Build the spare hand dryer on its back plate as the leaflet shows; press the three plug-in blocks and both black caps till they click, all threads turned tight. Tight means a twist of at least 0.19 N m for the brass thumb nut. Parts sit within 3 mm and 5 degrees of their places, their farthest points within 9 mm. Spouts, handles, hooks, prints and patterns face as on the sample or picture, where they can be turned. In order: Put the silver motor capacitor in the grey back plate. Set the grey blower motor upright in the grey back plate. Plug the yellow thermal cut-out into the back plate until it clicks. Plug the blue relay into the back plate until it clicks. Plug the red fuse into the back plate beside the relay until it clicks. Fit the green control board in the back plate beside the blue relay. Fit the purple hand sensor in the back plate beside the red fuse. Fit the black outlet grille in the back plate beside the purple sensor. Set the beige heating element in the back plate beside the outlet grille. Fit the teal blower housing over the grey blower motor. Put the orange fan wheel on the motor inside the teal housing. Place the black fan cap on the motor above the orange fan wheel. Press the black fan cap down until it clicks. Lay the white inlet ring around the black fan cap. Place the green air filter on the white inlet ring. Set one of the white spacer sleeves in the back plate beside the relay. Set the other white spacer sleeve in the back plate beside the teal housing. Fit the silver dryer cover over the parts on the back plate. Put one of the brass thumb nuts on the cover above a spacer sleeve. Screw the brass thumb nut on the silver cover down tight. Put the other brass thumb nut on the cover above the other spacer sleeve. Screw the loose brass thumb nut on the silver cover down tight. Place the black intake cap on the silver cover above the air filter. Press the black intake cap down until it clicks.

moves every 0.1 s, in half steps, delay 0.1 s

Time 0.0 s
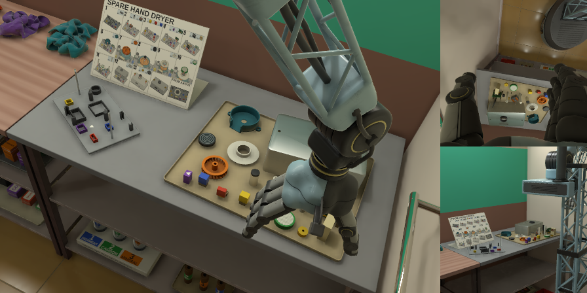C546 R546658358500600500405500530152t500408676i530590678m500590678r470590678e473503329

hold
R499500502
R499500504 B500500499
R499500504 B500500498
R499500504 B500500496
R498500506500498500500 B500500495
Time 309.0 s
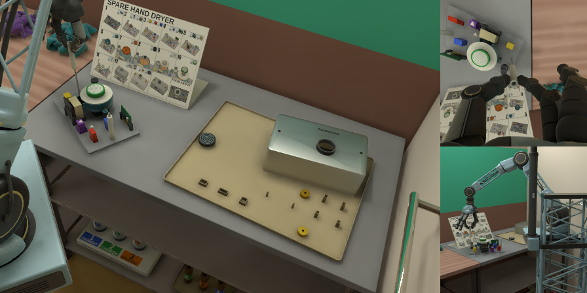C546 R399689537496600502418496556010t500482675i530595676m500516677r470598676e431560441

R500510500
R500510500
hold
R501502498
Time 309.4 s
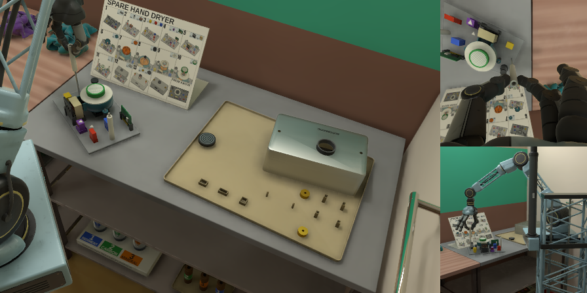C546 R399691538496600502418495556010t500482675i530595676m500516677r470598676e431561442

R501500498
hold
R500502500
R500514500
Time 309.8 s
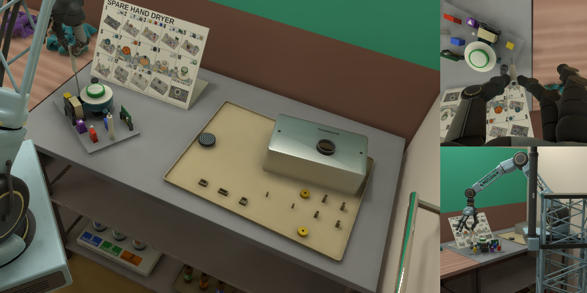C546 R399691538496600502418495556010t500482675i530595676m500516677r470598676e431561442

R500528500
R500538500
R500538500
R501538498
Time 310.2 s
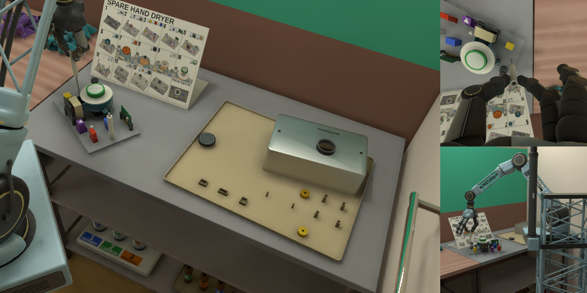C546 R399697538496600502418495556010t500482675i530595676m500516677r470598676e431563444

R501538498
R501538498
R500536500
R500538500
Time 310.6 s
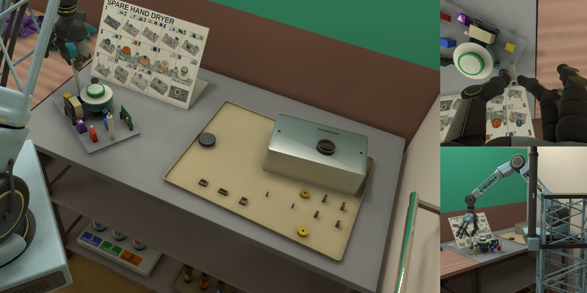C546 R399705537496600502418495556010t500482675i530595676m500516677r470598676e432566447

R500538500
R500536500
R501534498i500499500m500490496r500499500
R501528498
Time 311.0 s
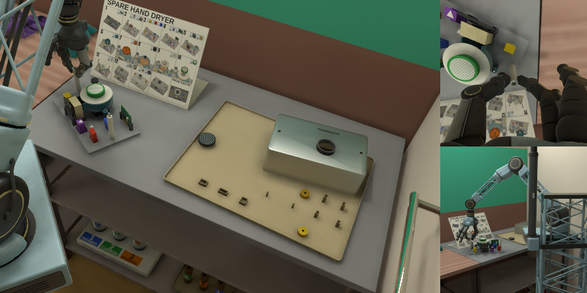C546 R399713538496600502418495556010t500482675i530595676m500516677r470598676e432570451

R500518500
R501508498r500498501
hold
R501500498
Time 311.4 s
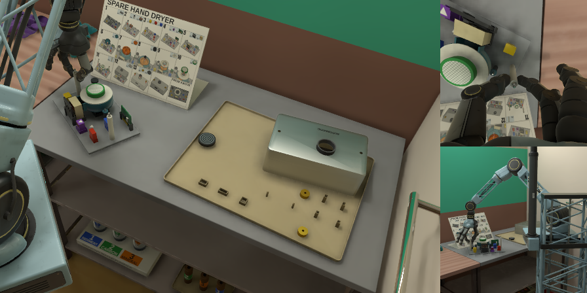C546 R399716538496600502418495556010t500482675i530594676m500516677r470596676e432572453

hold
Rt500505498m500492498
Rt500502499m500497499
Rt500499500m500501500
hold
Rt500499500m500501500
Rt500499500
Rt500497500m500502500
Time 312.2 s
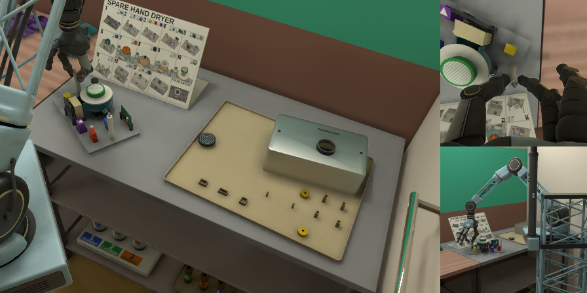C546 R399716537496600502418495556014t500481675i530594676m500518678r470595677e432572453

Rt500497500
hold
Ri500514493m500501500r500515492
R500496500t500499500i500517491m500501500r500519490
R500482500i500521488m500501500r500518489
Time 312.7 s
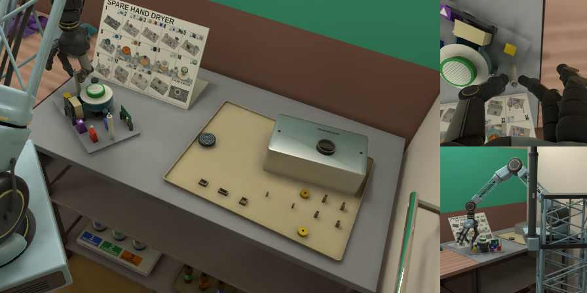C546 R399716537496600502418495556018t500478676i530596675m500519678r470597676e432572453

R500466500i500518488m500501500r500514490
R501458498i500513490r500510492
R500464500i500508493r500510492
R500480500
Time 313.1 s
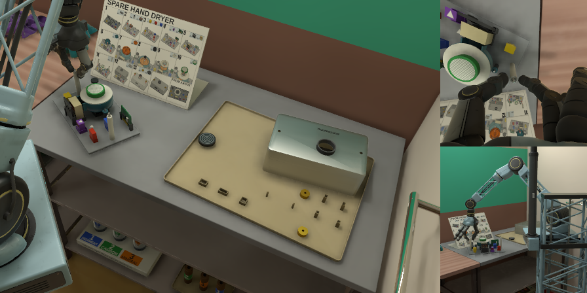C546 R399711537496600502418495556020t500477676i530620661m500520678r470618663e432569450

R500492500
Rr500501499
hold
R500496500
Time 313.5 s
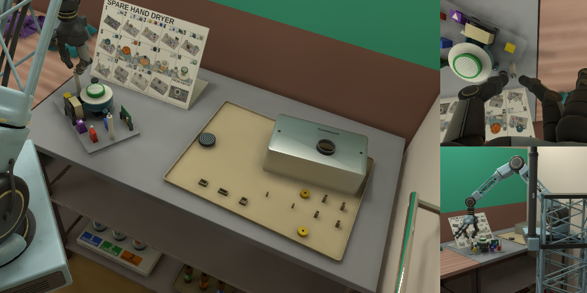C546 R399708537496600502418495556020t500477676i530624657m500521678r470624657e432568449

R500480500r500502498
R500466500
R501470498
hold
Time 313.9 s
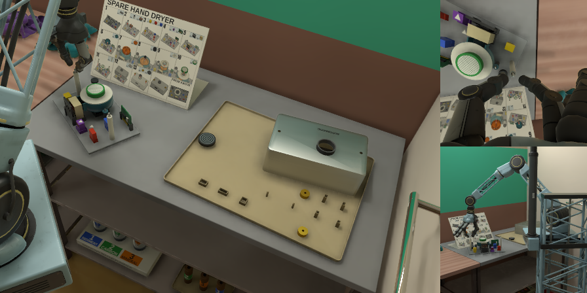C546 R399705538496600502418495556020t500477676i530624657m500521678r470623659e431566448

R500500500
hold
Rt500499501m500501501
Rt500485504m500515503r500502498
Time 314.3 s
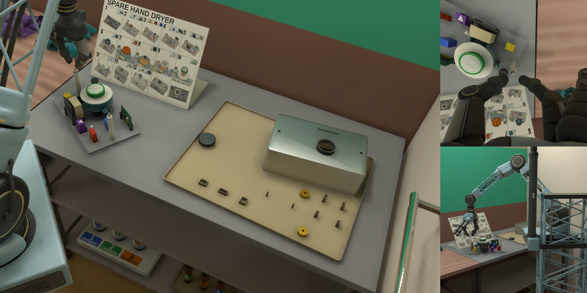C546 R399703537496600502418495556020t500477676i530624657m500521678r470623659e431566447

Rt500450504i500498501m500540505
Rt500423492i500496502m500577492r500499500
Rt500419479i500496502m500578482r500496501
Rt500442475i500497501m500551483
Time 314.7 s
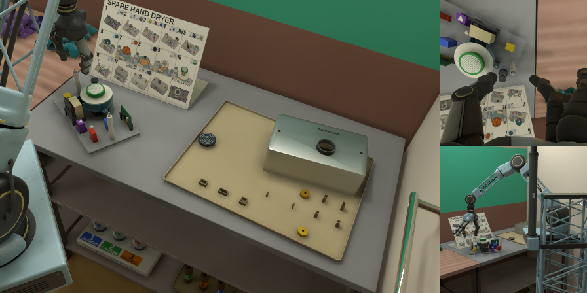C546 R399703537496600502418495556096t500439681i530622659m500559683r470622660e431566447

Rt500468480m500531483r500499498
Rt500486490r500501498
Rm500509494
Rt500498498
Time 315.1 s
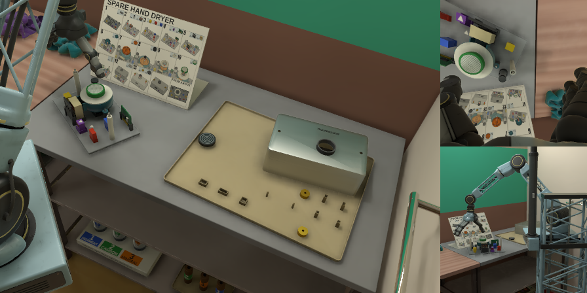C546 R399703537496600502418495556152t500385660i530619660m500616662r470618660e431566447

Rt500497497
R501498498t500503503i500498501m500499501r500498501
R505484498t500507506i500494503m500494503r500494503
R515470493500504500500t500511509i500491505m500491505r500491505
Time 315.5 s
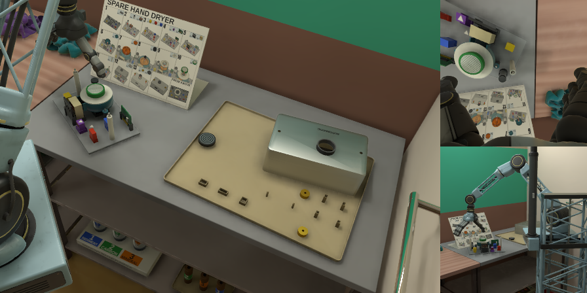C546 R399703537496600502418495556152t500382657i530618660m500618660r470618660e431566447

R546470485500510500500t500506505i500489507m500489507r500489507
R578480473498514499500t500505504i500495504m500491506r500495504
R602492465497518501500t500504503i500495504m500496502r500496503
R607494463497520501500t500500501i500501500m500499501r500499500
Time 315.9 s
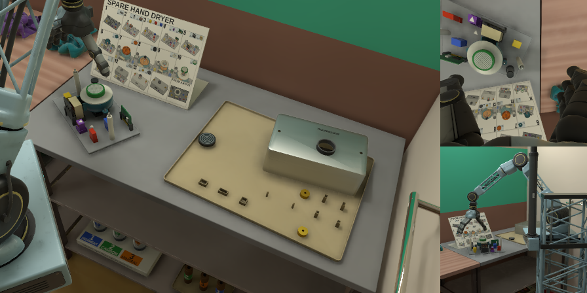C546 R407698535496600502421496561152t500390664i530608667m500608667r470608667e434562442

R610496461498522499500t500504503i500497502m500497502r500497502
R608498461498520499500t500501501i500498501m500500501r500499501
R610500461498520499500t500502501i500497502m500498501r500498502
R610500461498520499500
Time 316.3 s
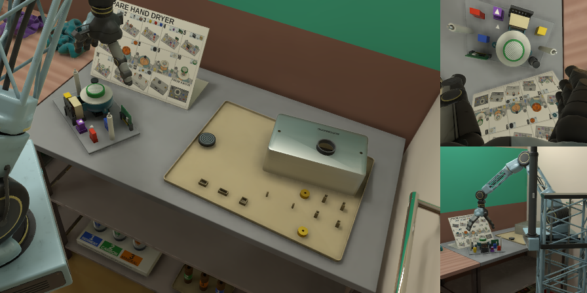C546 R429697527496600502431496572152t500393667i530606668m500605669r470606668e442559434

R610500461498522499500
R607500463498522499500
R607500463499520497500
R609500463499520497500
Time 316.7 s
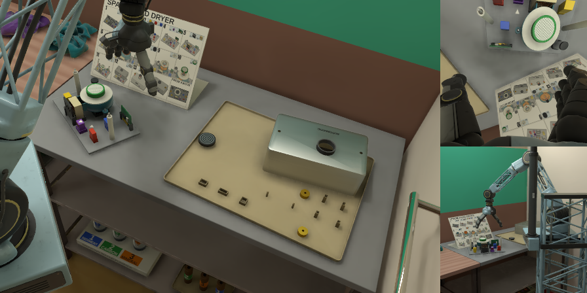C546 R452697520496600501442497582152t500393667i530604669m500604669r470605669e449557427

R610500461500520500500
R610500461500520500500
R610500461498520499500
R607498463499520497500
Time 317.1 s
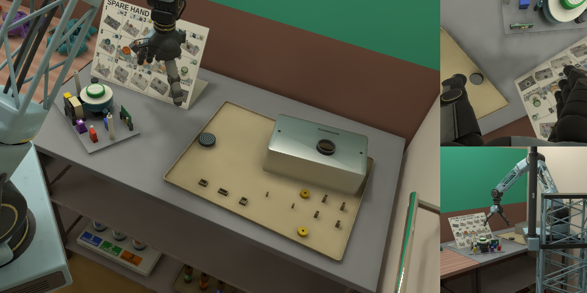C546 R474698512496600502454497589152t500393667i530604669m500604669r470605669e456558422

R607500463499522497500
R608500461499522497500
R607500463498520499500
R609500463500520500500
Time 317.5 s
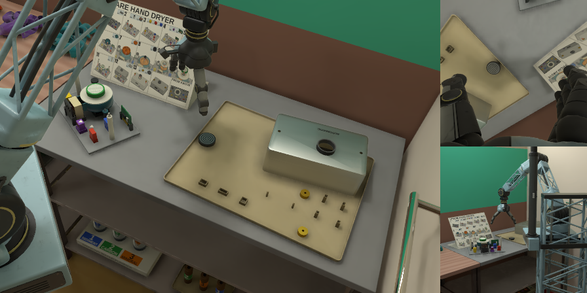C546 R496697505498600501468498595152t500393667i530604669m500604669r470605669e463559418

R610500461500520500500
R608500461501520498500
R607500463499520497500
R607500463499520497500
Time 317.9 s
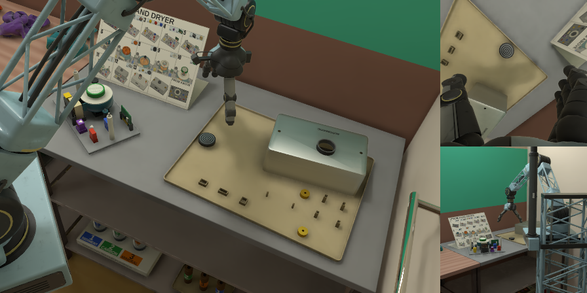C546 R519698497497600501482498598152t500393667i530604669m500604669r470605669e471563414

R607500463498520499500
R610500461501522498500
R609500463501522498500
R608500461499520497500
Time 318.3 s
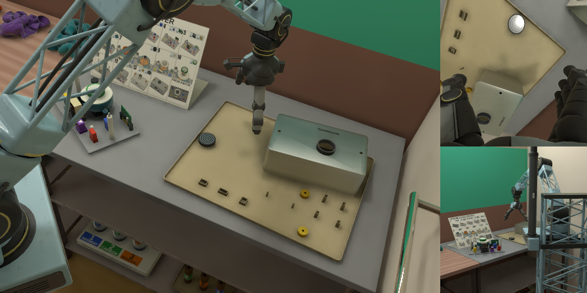C546 R541698490498600501497499600152t500393667i530604669m500604669r470605669e479569412

R607500463499520497500
R607500463501520498500
R606502462501520498500
R605504464501520498500
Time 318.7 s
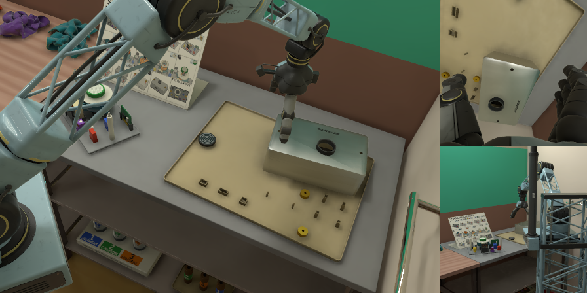C546 R563697482499600501512499599152t500393667i530604669m500604669r470605669e488577411

R602506465499520497500
R596510465499518497500
R573524476501514498500
R546532485501508498500
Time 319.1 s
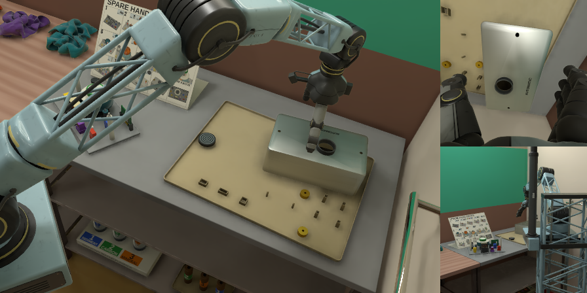C546 R584699475499600500525500597152t500393667i530604669m500604669r470605669e497588411

R520524492
hold
R500500500
R500500500500502500500
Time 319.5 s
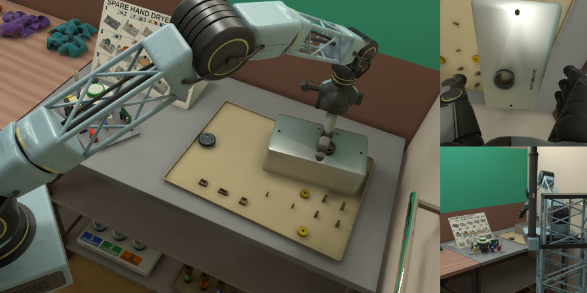C546 R591703473500600501529499596152t500393667i530604669m500604669r470605669e501594411

hold
R500498500500500500500
R498500499
R498518499500500500500
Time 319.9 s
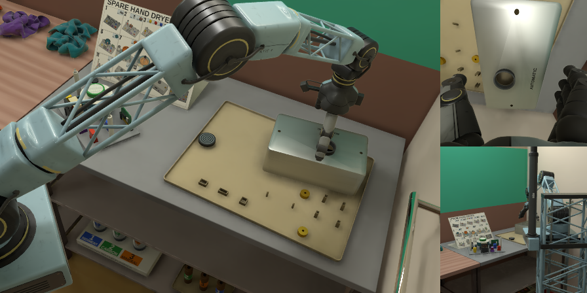C546 R591703473500600501529499596152t500393667i530604669m500604669r470605669e501594411

R500540500
R502552501500502500500
R502552501
R500546500
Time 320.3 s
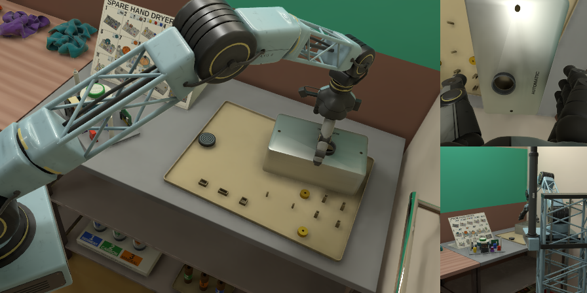C546 R591710473500600501530500595152t500393667i530604669m500604669r470605669e502597412

R498542499
R498528499
hold
R500498500
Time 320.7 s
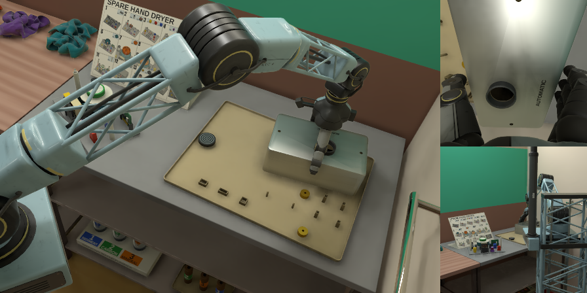C546 R590718473500600500530500595152t500393667i530604670m500604669r470605669e504601413

hold
Rt500501501i500499501r500499501
Rt500504503i500495503m500497502r500495503
Rt500505504m500497503r500495504
